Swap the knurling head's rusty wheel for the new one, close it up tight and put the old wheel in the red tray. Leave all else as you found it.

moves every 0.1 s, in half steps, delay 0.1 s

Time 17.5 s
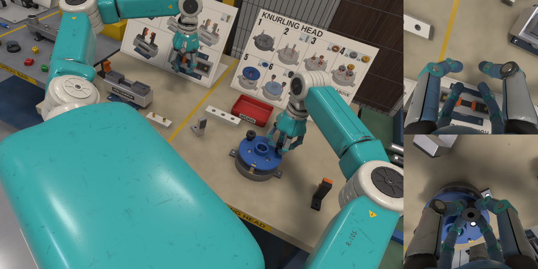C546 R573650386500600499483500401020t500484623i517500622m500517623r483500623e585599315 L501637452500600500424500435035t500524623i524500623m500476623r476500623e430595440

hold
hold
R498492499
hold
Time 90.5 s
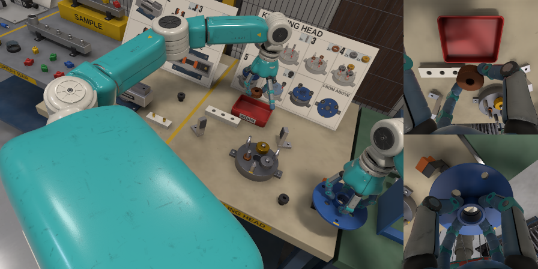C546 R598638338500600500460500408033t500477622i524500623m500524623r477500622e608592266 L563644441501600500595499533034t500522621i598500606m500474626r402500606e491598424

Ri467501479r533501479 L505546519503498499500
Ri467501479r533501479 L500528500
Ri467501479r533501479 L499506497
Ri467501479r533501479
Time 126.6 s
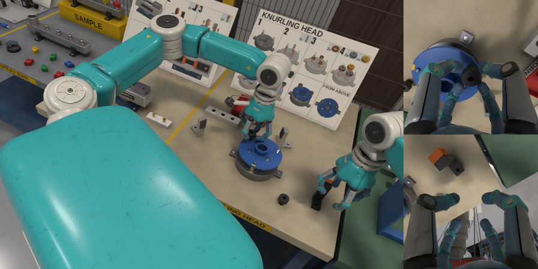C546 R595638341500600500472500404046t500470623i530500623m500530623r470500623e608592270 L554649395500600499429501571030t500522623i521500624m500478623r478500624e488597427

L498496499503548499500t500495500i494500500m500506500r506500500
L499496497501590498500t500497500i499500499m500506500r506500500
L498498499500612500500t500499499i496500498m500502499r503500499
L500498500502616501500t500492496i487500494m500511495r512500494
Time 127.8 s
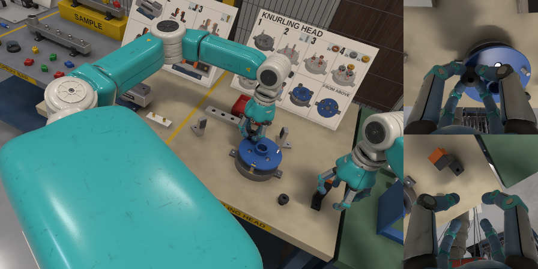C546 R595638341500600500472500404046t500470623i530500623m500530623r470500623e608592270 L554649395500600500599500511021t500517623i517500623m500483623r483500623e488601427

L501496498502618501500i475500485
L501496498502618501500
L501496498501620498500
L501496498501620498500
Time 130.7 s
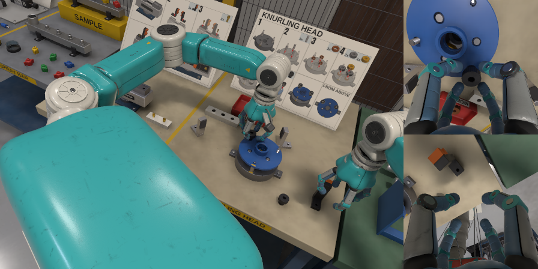C546 R595638341500600500472500404046t500470623i530500623m500530623r470500623e608592270 L554649395500600500452500412035t500524623i524500624m500476623r476500624e489603427

L499496497500382500500
L498498499498382499500
L498498499498382499500
L498498499500382500500
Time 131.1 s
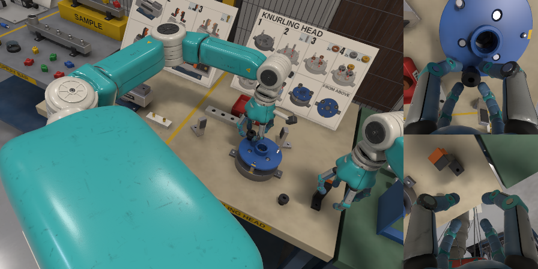C546 R595638341500600500472500404046t500470623i530500623m500530623r470500623e608592270 L554649395501600499538499408035t500524623i525500624m500476623r475500624e488603427

L498496499500382500500
L498496499500382500500
L498496499498382499500
L499498497498382499500e497490501
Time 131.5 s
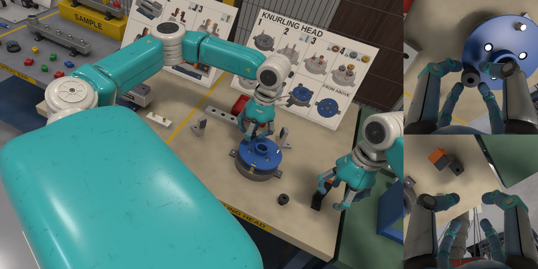C546 R595638341500600500472500404046t500470623i530500623m500530623r470500623e608592270 L554649395500600500596500472035t500524623i525500624m500476623r475500624e488602427

L499498497500382500500
L498496499500382500500
L498496499498380499500
L498496499498380499500
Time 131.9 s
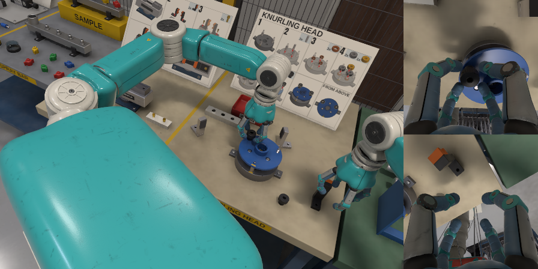C546 R595638341500600500472500404046t500470623i530500623m500530623r470500623e608592270 L554649395501600500582500557035t500524623i525500624m500476623r475500624e488600427

L498496499499382502500
L498498499499382502500
L499498497500382500500
L498498499500382500500
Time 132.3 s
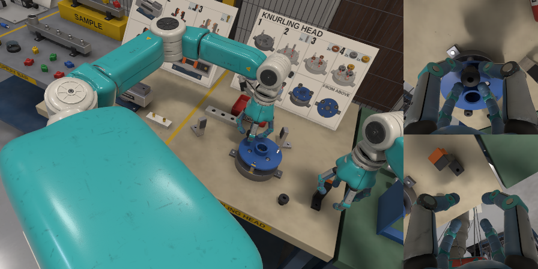C546 R595638341500600500472500404046t500470623i530500623m500530623r470500623e608592270 L554649395500600500496500600035t500524623i525500624m500476623r475500624e488598427

L498496499498382499500
L498496499498390499500
L499496497500432500500
L501498498500476500500
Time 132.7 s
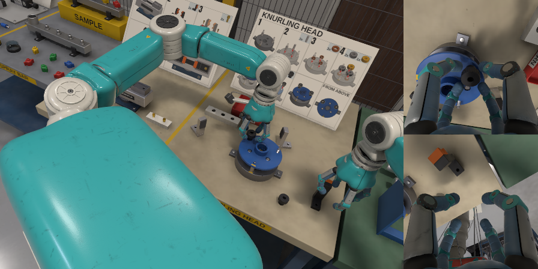C546 R595638341500600500472500404046t500470623i530500623m500530623r470500623e608592270 L554649395500600500430500571035t500524623i525500624m500476623r475500624e488597427

hold
L498498499
Lt500496500i495500499m500504500r505500499
Lt500495500i494500499m500505500r506500499
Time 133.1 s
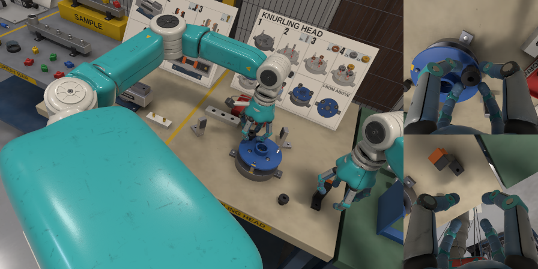C546 R595638341500600500472500404046t500470623i530500623m500530623r470500623e608592270 L554649395500600500429501570035t500524623i525500624m500476623r475500624e488597427

L498496499500502500500m500505500r506500500
L498496499500504500500t500495500i495500500m500505500r505500500
L498496499500510500500t500495500i496500500m500505500r505500500
L498498499500548500500t500501500i501500500m500505500r501500500
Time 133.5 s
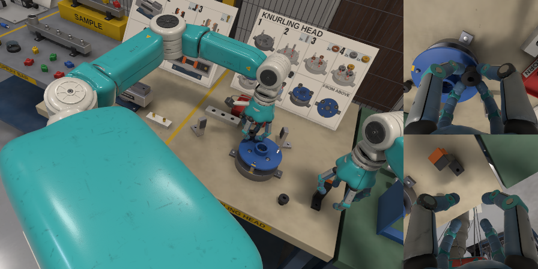C546 R595638341500600500472500404046t500470623i530500623m500530623r470500623e608592270 L554649395500600500430500572025t500519623i519500623m500481623r481500624e488597427

L498498499501590498500t500496498i495500498m500505498r506500498
L499498497503612499500t500490495i485500493m500514493r515500493
L498498499502618501500t500483492i477500488m500522487r522500487
L498498499502618501500t500483491i475500486m500524486r524500486
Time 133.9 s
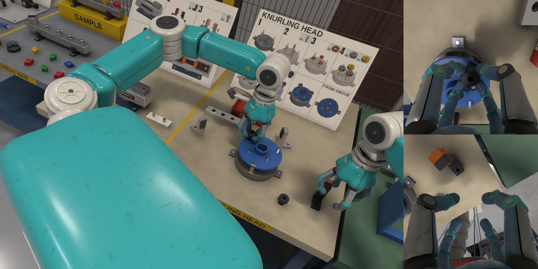C546 R595638341500600500472500404046t500470623i530500623m500530623r470500623e608592270 L554649395500600500490500600022t500518623i518500623m500483623r483500623e488599427

L498496499501618498500i476500486m500523486
L498496499501618498500
L500496500502618501500
L500496500502618501500
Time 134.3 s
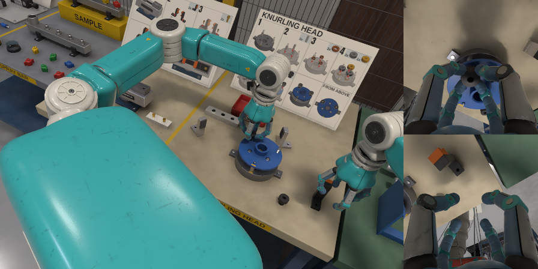C546 R595638341500600500472500404046t500470623i530500623m500530623r470500623e608592270 L554649395500600500579500562021t500517623i518500623m500483623r483500623e488600427

L500496500501618498500
L500496500501618498500
L500496500501618498500
L500496500501618498500
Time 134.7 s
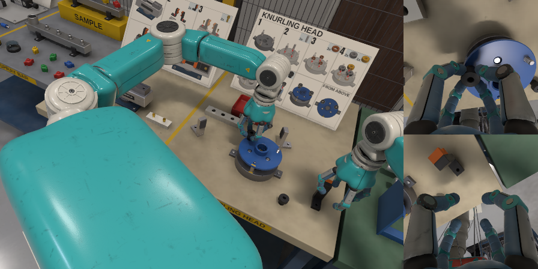C546 R595638341500600500472500404046t500470623i530500623m500530623r470500623e608592270 L554649395500600500599500489021t500517623i518500623m500483623r483500623e488602427

L500496500503618499500
L500496500502618501500
L501496498500620500500
L501496498500620500500
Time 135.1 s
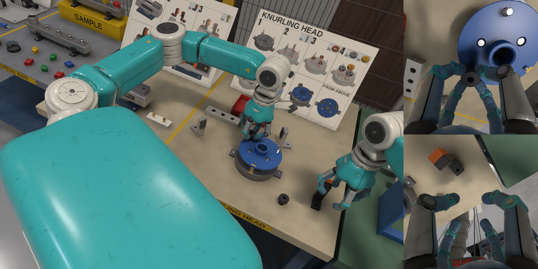C546 R595638341500600500472500404046t500470623i530500623m500530623r470500623e608592270 L554649395500600500544500410021t500517623i518500623m500483623r483500623e488603427

L501496498501618498500
L501496498501618498500
L501496498501618498500
L501496498500618500500
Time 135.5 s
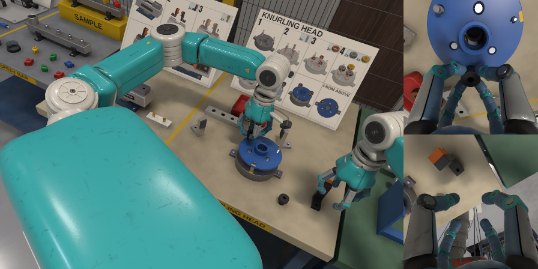C546 R595638341500600500472500404046t500470623i530500623m500530623r470500623e608592270 L554649395500600500468500405021t500517623i518500623m500483623r483500623e488604427

L501496498502618501500
L501496498503618499500
L499496497501620498500
L499496497500620500500
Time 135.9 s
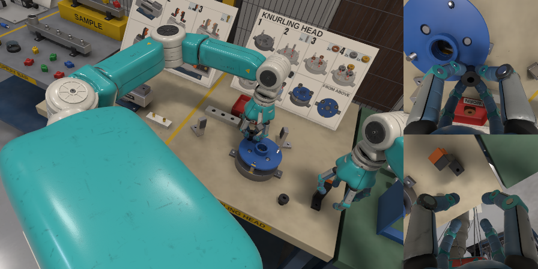C546 R595638341500600500472500404046t500470623i530500623m500530623r470500623e608592270 L554649395500600500406501466021t500517623i518500623m500483623r483500623e488604427

L499496497500610500500
L499496497500568500500
L499496497500524500500
hold
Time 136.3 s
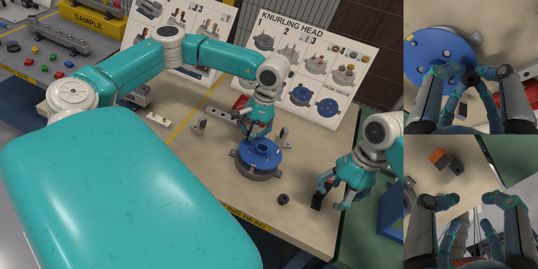C546 R595638341500600500472500404046t500470623i530500623m500530623r470500623e608592270 L554649395500600499404501528021t500517623i518500623m500483623r483500623e489605427

hold
R475502511501492498500t500502500i498500500m500498500r502500500 Lt500488494i482500491m501518491r518500491
R451508527501484498500t500506498i490500497m500491497r509500497 L499496497500490500500t500496498i493500497m500506497r506500497
R429516543500476500500t500502500i498500500m500498500r502500500 L498496499500450500500t500501500i501500500m500499500r499500500
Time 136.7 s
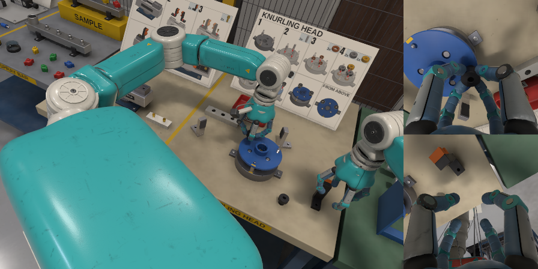C546 R590639344500600500478500402042t500472622i528500623m500528623r472500623e607593274 L554649395500600499403500526022t500518623i518500623m500483623r483500623e489605427

R419526550500472500500t500507498i489500496m500489496r511500497 L498496499500408500500t500502500i502500500m500498500r498500500
R431548542500474500500t500498501i503500501m500503501r497500501e485520559 L498498499500388500500t500503500i503500500m500497500r497500500
R450568528500482500500t500498501r497500501 L499498497500382500500t500504500i504500500m500496500r496500500
R475564513 L499498497500382500500t500504500i505500500m500495500r495500500
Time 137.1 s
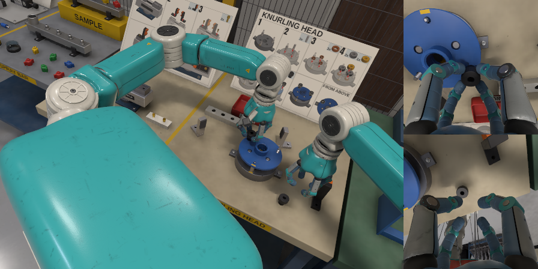C546 R575650353500600499496499400038t500474622i524500622m500525622r475500622e604598286 L554649395500600500413500451028t500521623i521500623m500480623r480500623e489604427

R492548503502498501500 L498496499498382499500i503500500
R498524499 L498496499498382499500i502500500
L498496499500382500500t500501500
R498498499 L498498499500382500500r499500500
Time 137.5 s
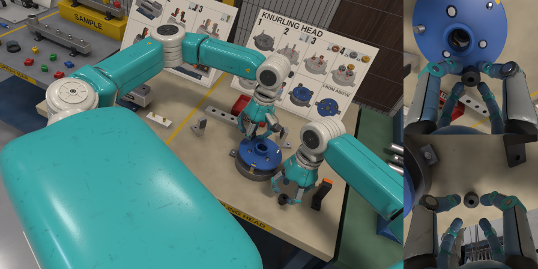C546 R574657354500600500497500400042t500472623i527500623m500528623r473500623e604602287 L554649395500600500473500404035t500524623i524500623m500476623r476500623e489603427

L498498499500382500500
L498498499498382499500
L498498499498382499500
L498498499500382500500
